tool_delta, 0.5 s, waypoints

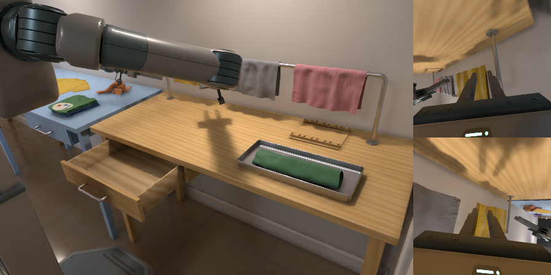R -15 466 1368, -12 38 92, -99 0 -13, 32. L -282 467 1560, 91 37 18, -20 0 98, 33. Base. Camera 1419, -4 48 88, 100 8 0

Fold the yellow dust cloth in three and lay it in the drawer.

R498503517498499499508 L501496521506500502518 B500500500
